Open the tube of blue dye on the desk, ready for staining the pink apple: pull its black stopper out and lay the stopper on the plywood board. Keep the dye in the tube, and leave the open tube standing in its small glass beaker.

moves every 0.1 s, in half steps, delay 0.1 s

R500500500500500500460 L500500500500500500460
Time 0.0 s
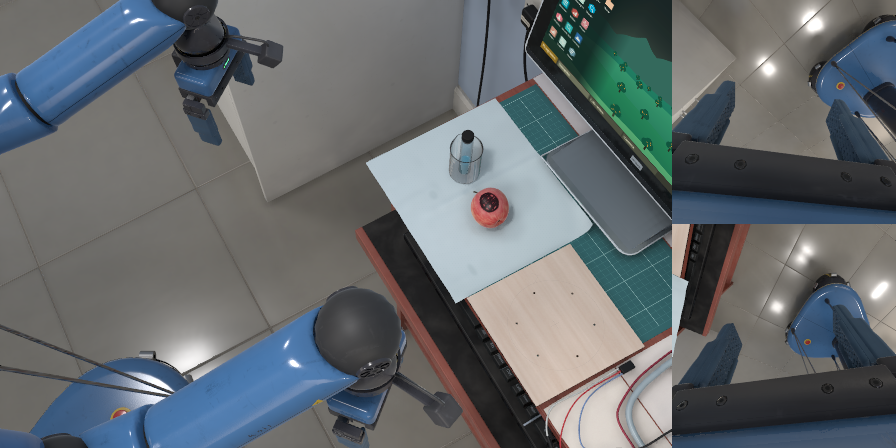C563 R490733313501600500461501408094e418697285 L442742419502600501460501408094e371696384

R502500504500500494460 L503500500500500497460
R508502509496502486460 L508502499498500493460
R511504515494504476500 L513506500496498489460
R515506520493502468460 L517510501496498486466
R516508524491502464467 L518510500496498483500
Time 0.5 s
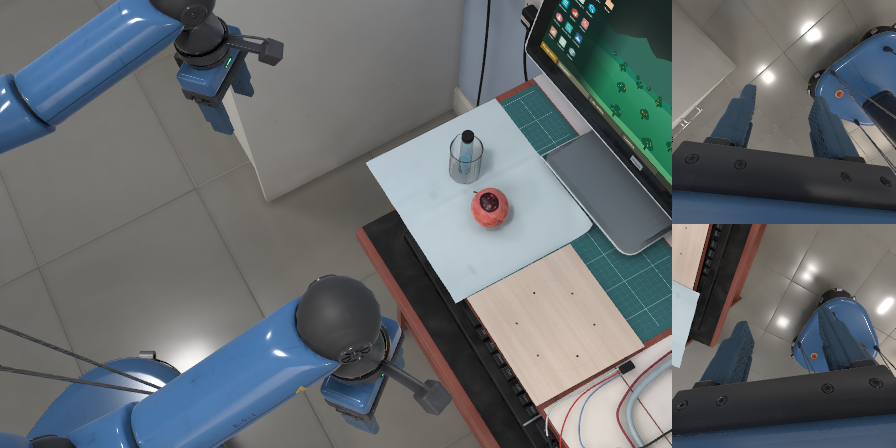C563 R493734316515599497459503409060e415698285 L445743419508600499461502408054e370696384

R518506525491500464500 L518508500494498482500
R519506527493498465500 L520508501494498482500
R519506527494496464500 L520508501496498483500
R518506528494494464500 L520508501496498483500
R518504528493492465500 L520508501494498482500
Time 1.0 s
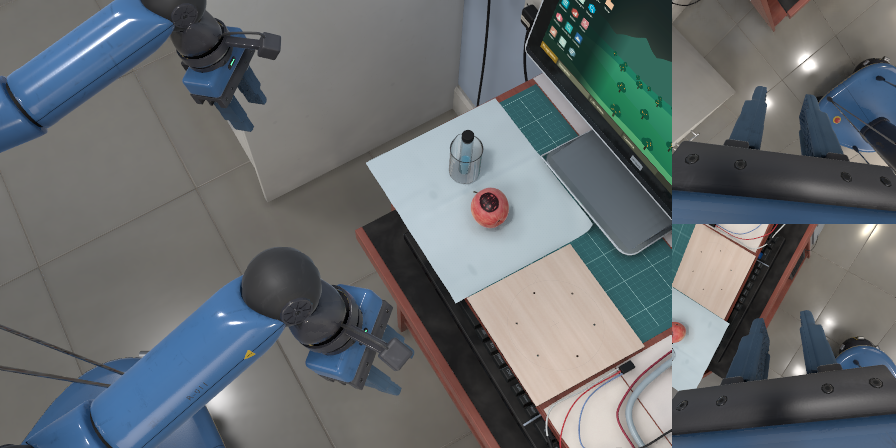C563 R498735323547588490463509408034e407699284 L450745420524597494463504407036e367697384

R517506530494490466500 L520508501494498482500
R517506533496488465500 L518508500496498483500
R517504533494486466500 L518508500496498483500
R517504533496484468500 L520508501496498483500
R517504533496480468500 L521508500496498483500
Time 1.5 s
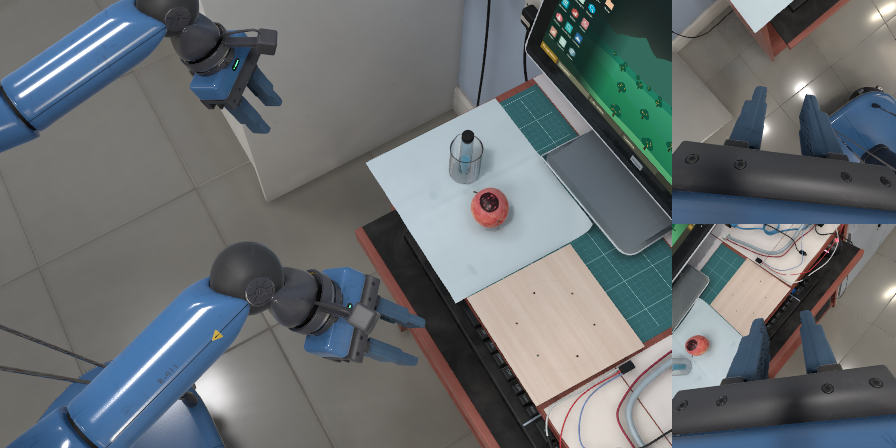C563 R503737332574567492478514404034e402700282 L456748420539591490465505406036e365698383

R516504534497478469500 L521506500494498482500
R514504536498478472500 L520506501494498482500
R516506537498476472500 L517508501496498483500
R515506538498474475500 L517506501496498483500
R513506540498474477500 L518506500496498483500
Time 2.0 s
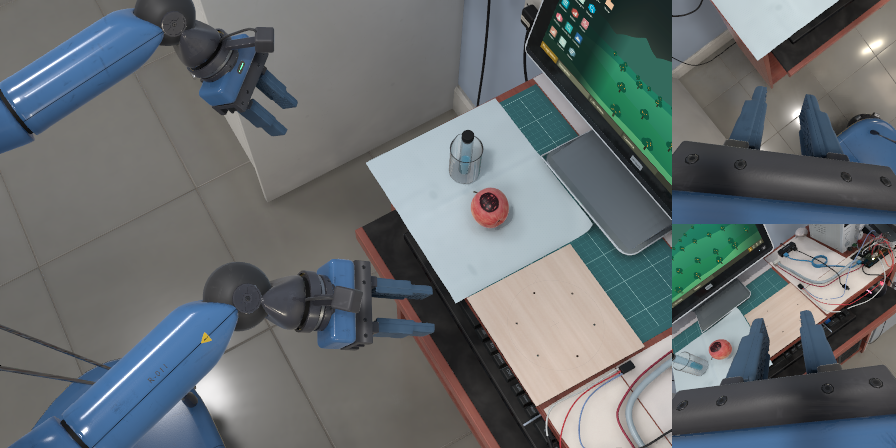C563 R507739342590544508503513401034e400700280 L461750420554583487468505405036e363698383

R514506543498472477500 L520506501496498483500
R514508543498468480500 L520508501494498485500
R511510543497466485500 L520506501494498482500
R512510544497466487500 L517506501494498482500
R511510546498464490500 L517506501496498483500
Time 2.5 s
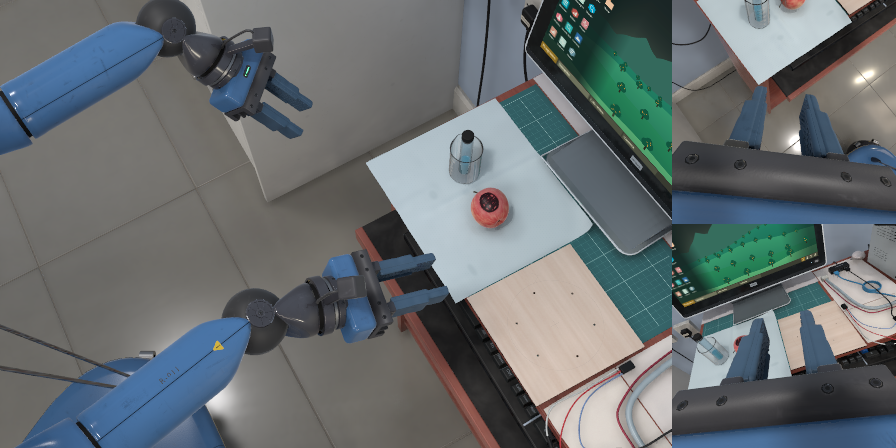C563 R511741354590528534534508406034e402700282 L467752420567572483471505405036e363698384

R510512545497464495500 L520506501496498483500
R510512545497464497500 L518506500496498483500
R508514543494464500500 L517504501496498483500
R508516543492464504500 L519504503494498482500
R506516542489466507500 L519506503494496482500
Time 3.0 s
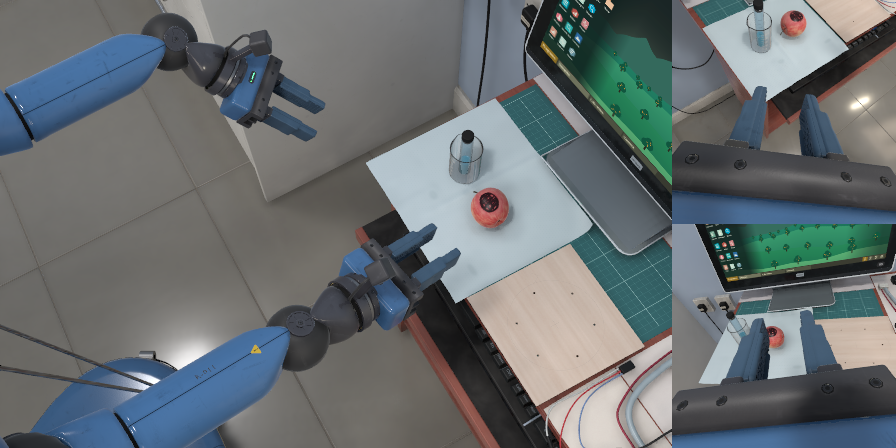C563 R514744367574527562564503423034e410699286 L472754420578560482473505404036e364698385

R505518538488468508500 L517506501496498483500
R503518537488468511500 L518506500494498485500
R504516535486468514500 L518504500494498485500
R506514534483470514500 L517504501496498483500
R504516529481472516500 L517506501496498483500
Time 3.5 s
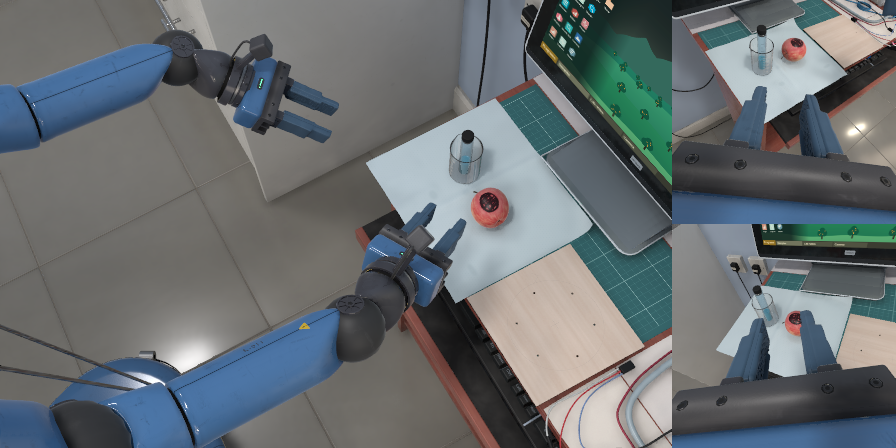C563 R515749378548542577584502446034e422695293 L478755421587546481476504403036e368696388

R502516525480474517500 L519506503494498482500
R502512523481480516500 L514504502494498485500
R501508517484484513500 L510502503496498489500
R499504510489490509500 L507502501498498493500
hold
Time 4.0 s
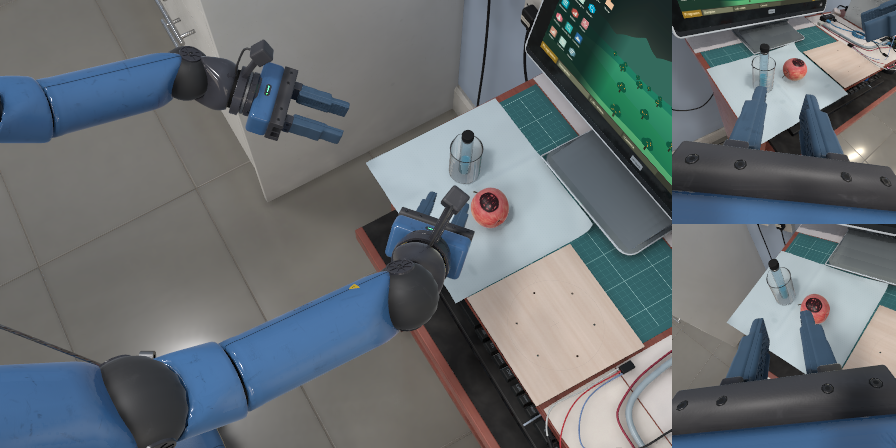C563 R516753384526559576593507463034e437687301 L482757422592533481479503402036e373694392

hold
hold
hold
hold
hold
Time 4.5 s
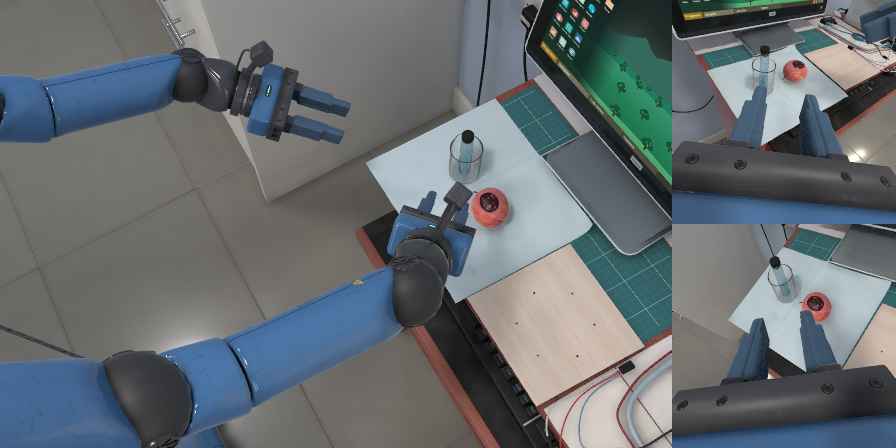C563 R516753384525560576593508464034e438686302 L482757421593532481479503402036e374693393

Le495508496
R500498500 L498498499
Re495516496 Le491516492
Re494522495 Le490522494
Re491526495 L500498500e488526493
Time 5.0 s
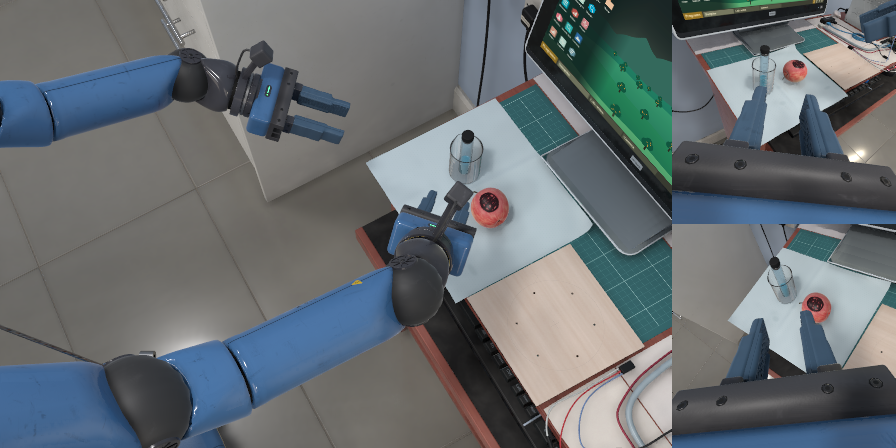C563 R516753384525560576593508464034e438688301 L482757421593533481479503402036e373696392

Re493526496 Le488526493
Re491530495 Le486530491
Re491532495 Le486532491
Re493534496 Le486534491
Re494536495 Le486536491
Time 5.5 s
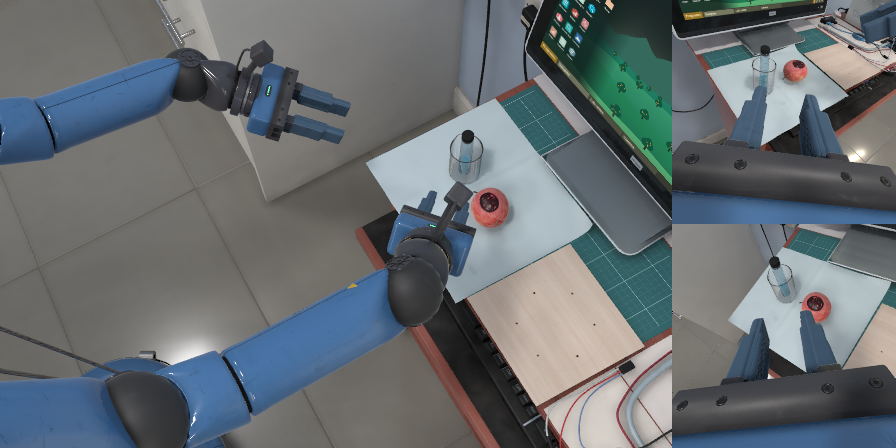C563 R516753384525560576593508463034e435696300 L482757421593533481479503402036e369704389

R500498500e494538495 L500498500e488540493
Re494540495 Le488540493
Re495542496 Le489542491
Re497542497 Le491544492
Re497542497 Le492544494
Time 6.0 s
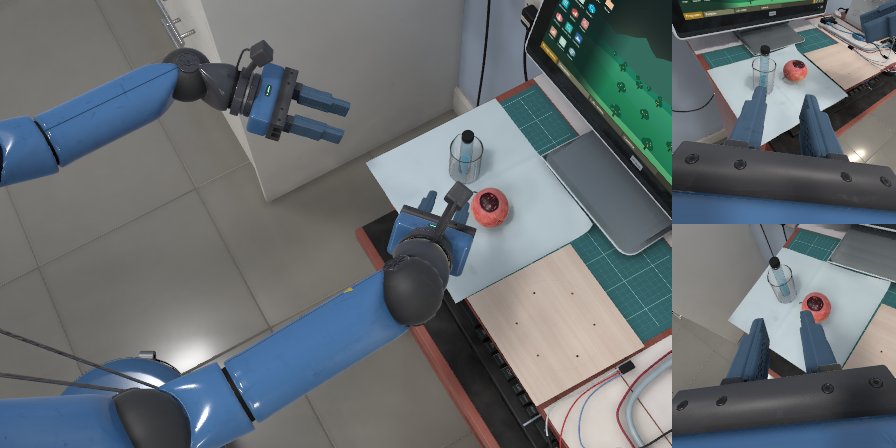C563 R516753384525560576593508463034e433707299 L482757421593533481479503402036e366715387

Re498542499 Le492542494
Re500540500 Le494542495
Re500540500 Le495542496
Re502540501 Le497542497
Re502540501 Le497542497
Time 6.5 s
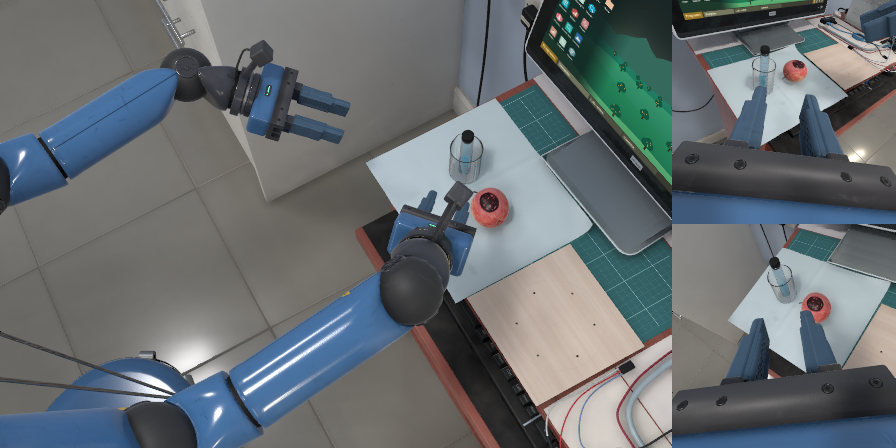C563 R516753384525560576593508463034e433719298 L482757421593533481479503402036e364727385

Re503538503 Le498542499
Re503538503 Le498540499
Re506536502 Le500540500
Re506536502 Le502540501
Re507536504 Le502540501
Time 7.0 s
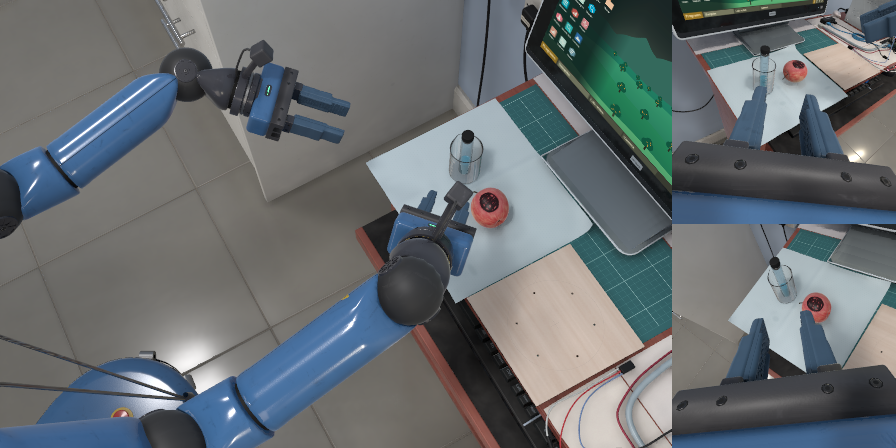C563 R516752384525560576593508463034e434730299 L482756421593533481479503402036e363738385

Re507536504 Le503540503
Re507536504 Le503540503
Re509536505 Le505540504
Re509534505 Le505540504
Re510534506 Le506538505
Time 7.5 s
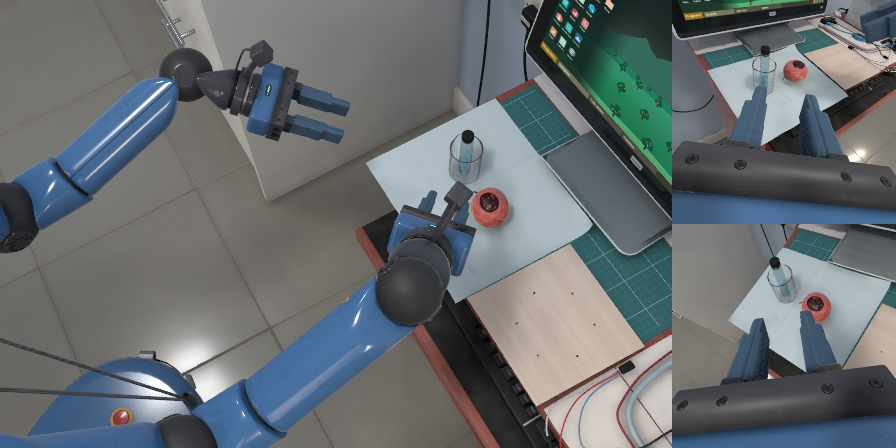C563 R516752384525560576593508463034e436740300 L482756421593533481479503402036e364749385

Re510534506 Le506538505
Re510532506 L500500500e508538506
Re510528506 Le506532505
Re509522505 Le506526505
R497502500e507518504 Le505522504
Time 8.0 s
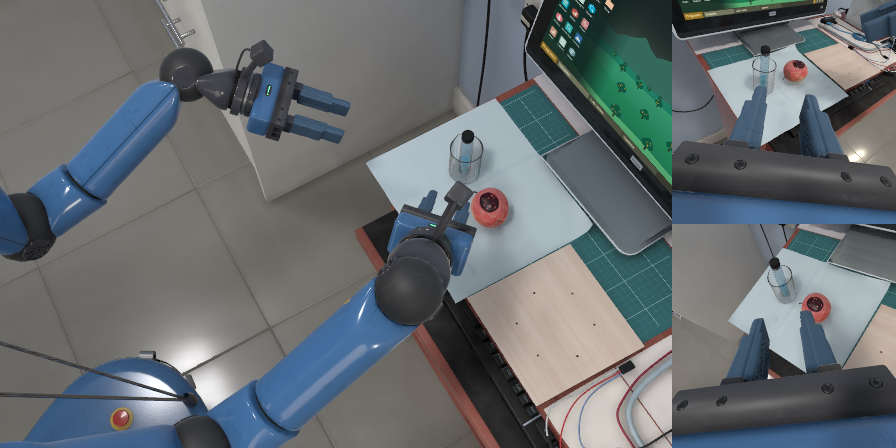C563 R516752384525560576593508463034e438749302 L482757421593533481479503402036e366760387

Re506518502 Le505520504
R500500500e506514502 Le505518504
Re506512502 L500502500
hold
Re502506501 Le502508501
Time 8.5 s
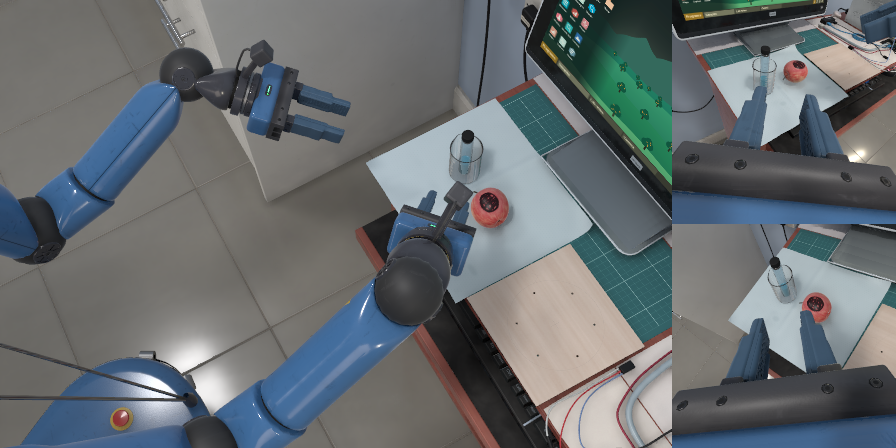C563 R516753384525560576593508463034e440753303 L482757421593533481479503402036e367765388

hold
L498500499
hold
hold
R506506521501496498500 L522514502500500494500
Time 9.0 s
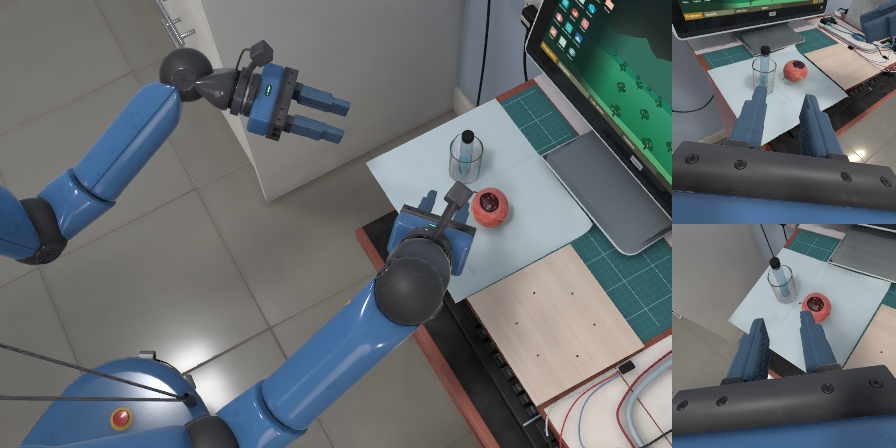C563 R516752384525560576593508463034e441754303 L482757421593532481479503402036e367766388

R514510543503492497500 L547530506497498487500
R521514562502490494500 L570542510495498481500
R525518573504488493500 L585550511494498476500
R527520577505486491500 L589550509492498475500
R524522575505488491500 L587544508494496476500
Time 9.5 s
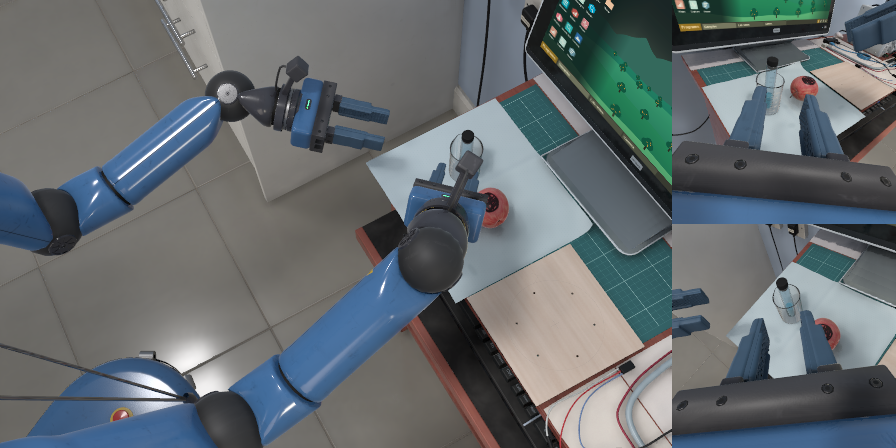C563 R521756399520557580596505473034e445748309 L499767423597517481480502402036e374764390

R517520561504490493500 L574532505495496481500
R511516543502492494500 L557520501496496486500
R506508521 L531508500
L508502499
R497498500
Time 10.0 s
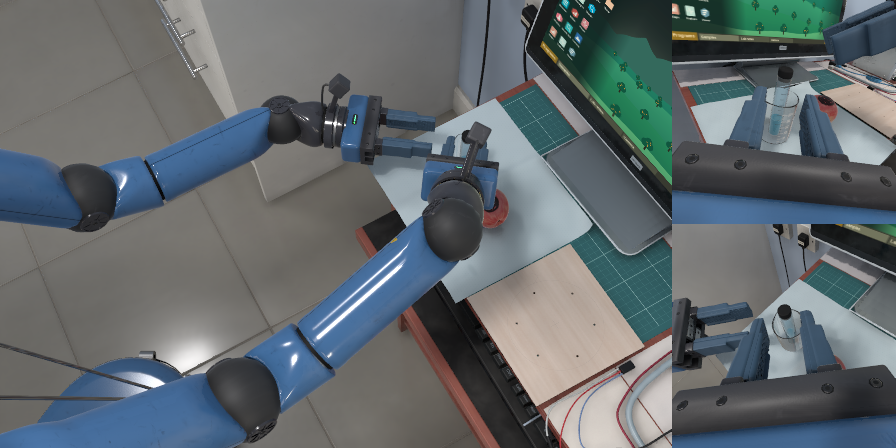C563 R525761412517555582598500480034e451740316 L514773424598503483483500402036e388756395

hold
hold
hold
R507516526 L532504493
R512532552 L563508487498500499500
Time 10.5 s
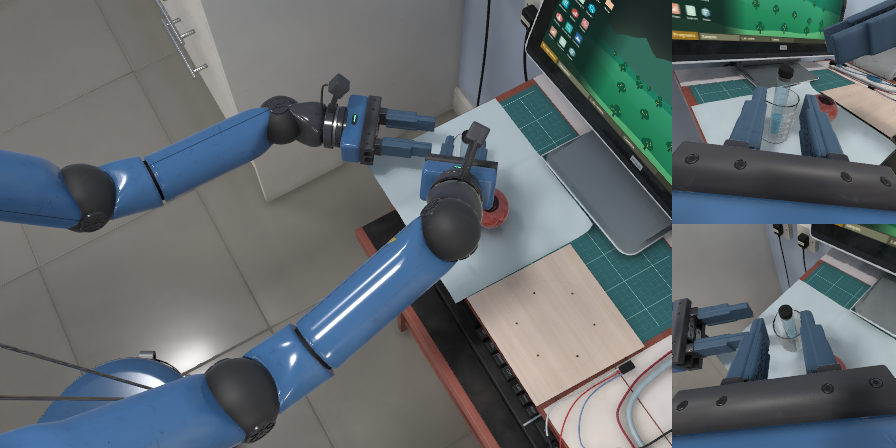C563 R525761412517554582598500479034e451740316 L515773424598503483483500401036e388756395

R510530550 L562506489
R510524535 L544506495
R505516525 L528502495
R501508517 L518498494
R501504508 L511498496
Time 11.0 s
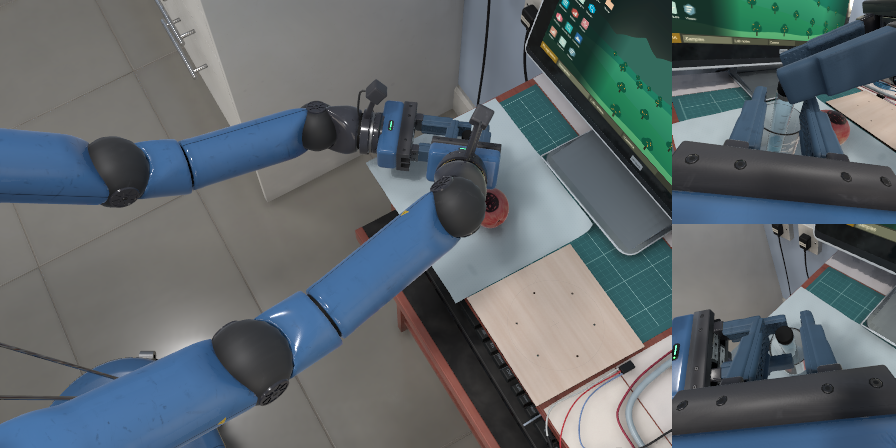C563 R527768423517554582598500480034e455729324 L528775421598502483483500402036e402745399

R502502504 L508500499
hold
hold
hold
R498500499500500500495 L498498499500500500495
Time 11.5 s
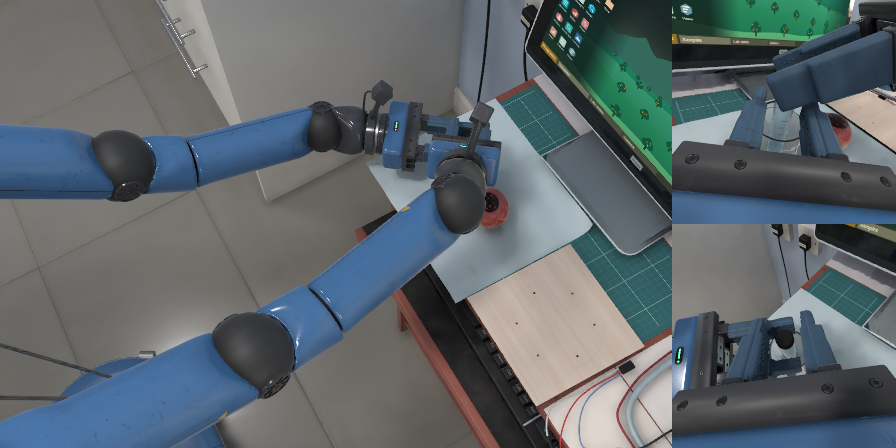C563 R528769424517554582598500479034e456727326 L529775421598503483483500401036e405743400

hold
hold
hold
R500500500500500500495
L500498500500500500495
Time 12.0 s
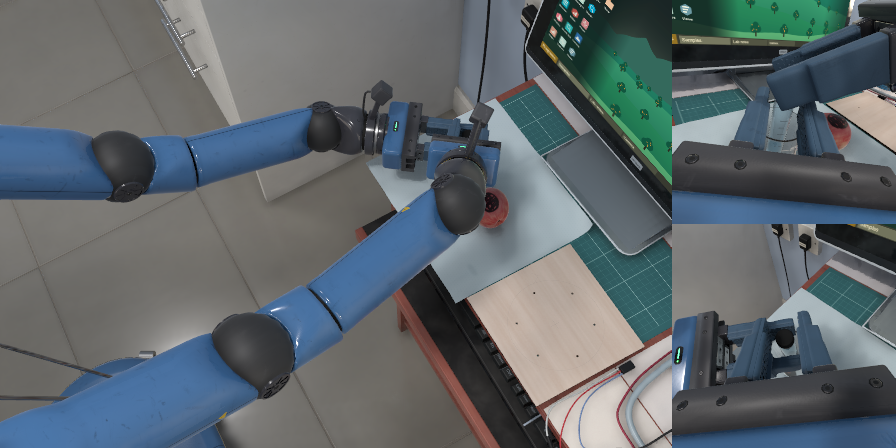C563 R527769424517554582598500479025e456727326 L529775421598503483483500401031e405743400

R500498500501500498495
L499500502500500500495
R498500499500500500495
L500498500501500498495
R500498500500500500495
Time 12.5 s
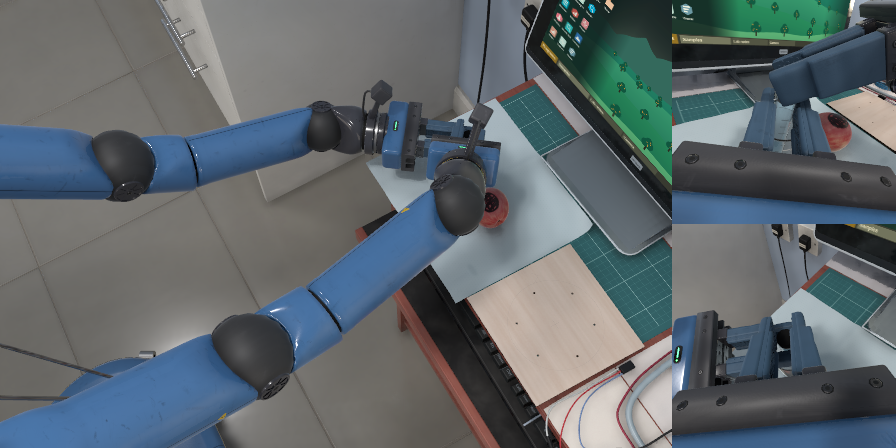C563 R527769424517554582598500479018e456727325 L529775421598502483483500402019e405743400

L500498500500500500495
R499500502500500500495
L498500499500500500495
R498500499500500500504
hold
